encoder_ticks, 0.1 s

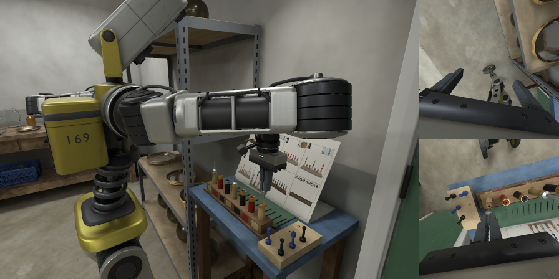R joints 100 56 -112 115 -91 76 -118, 395 -233 156, 0 0 -100, 7 100 0, 6. L joints 94 139 -105 134 -101 83 -133, 119 471 143, 0 0 -100, 78 -63 0, 110. Torso joints 483. Base. Camera -79 -628 482, 54 80 -28, 83 -56 -2
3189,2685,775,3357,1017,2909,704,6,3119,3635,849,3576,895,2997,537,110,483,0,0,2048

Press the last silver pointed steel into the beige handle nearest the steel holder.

3179,2679,772,3359,1010,2901,713,0,3118,3636,849,3576,895,2996,537,110,484,0,0,2048
